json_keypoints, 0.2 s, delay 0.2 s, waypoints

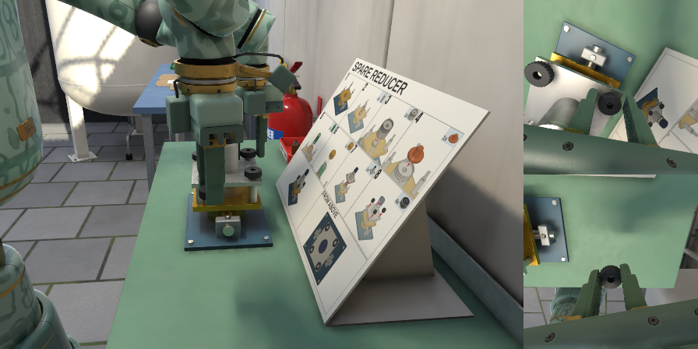R 422 -191 1012, 0 0 -100, 24 -97 0, 25. L 491 55 973, 0 0 -100, 98 20 0, 35. Base. Camera 420 -661 1225, 12 92 -38, 99 -13 2
{"right": {"points": [421.7, -191.0, 1132.4, 416.4, -169.4, 1012.3, 427.0, -213.2, 1012.4]}, "left": {"points": [491.6, 55.7, 1092.7, 518.0, 61.1, 972.6, 464.4, 49.9, 972.8]}, "base": [0.0, 0.0, 0.000]}

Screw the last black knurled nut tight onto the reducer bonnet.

{"right": {"points": [421.5, -191.1, 1132.6, 419.2, -181.7, 1012.6, 423.9, -201.1, 1012.7]}, "left": {"points": [491.7, 56.2, 1092.9, 518.0, 61.9, 972.8, 464.5, 50.1, 973.0]}, "base": [0.2, 0.2, 0.000]}
